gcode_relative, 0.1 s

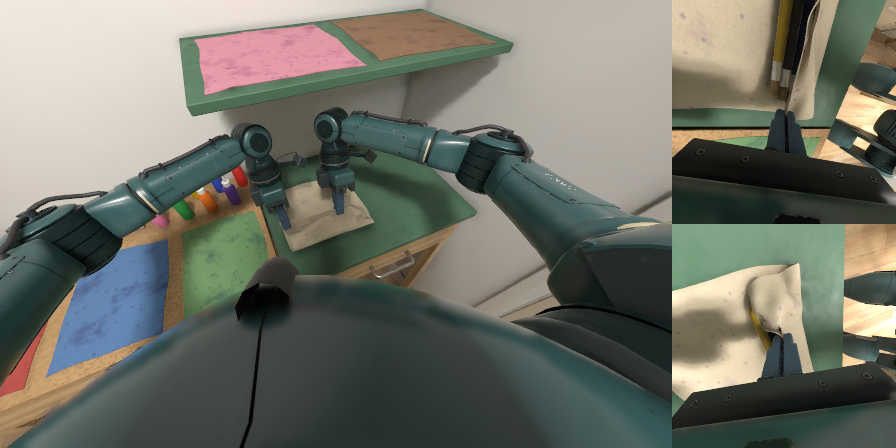R 469 -109 850, -31 0 -95, -94 -17 31, 3. L 451 33 853, -29 -12 -95, -94 -16 31, 2. Base. Head -13 54. Camera 100 -16 1308, 57 -13 -81, -22 -97 0

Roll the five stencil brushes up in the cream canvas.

T1 G91 G1 X0.7 Y-0.3 Z-1.8 A-0.2 B0.9 C0.0 S3.3
T2 G91 G1 X0.6 Y0.4 Z-1.8 A-0.2 B0.9 C0.4 S2.9
